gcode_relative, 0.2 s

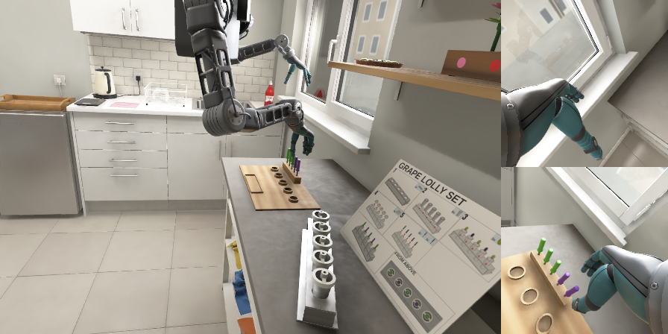R 378 50 145, 0 -1 -100, 71 70 -1, 58, tips 15 10 124, 24 83 125, 6 83 125, -10 41 66. L 323 499 384, 0 0 -100, -100 0 0, 96, tips 15 12 123, 21 -106 124, 4 -106 125, -13 -107 122. Base. Camera 334 -1195 553, -12 92 -37, 98 16 8

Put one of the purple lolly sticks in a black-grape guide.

T1 G91 G1 X-0.9 Y0.6 Z-2.0 A0.0 B0.0 C0.0 S57.7
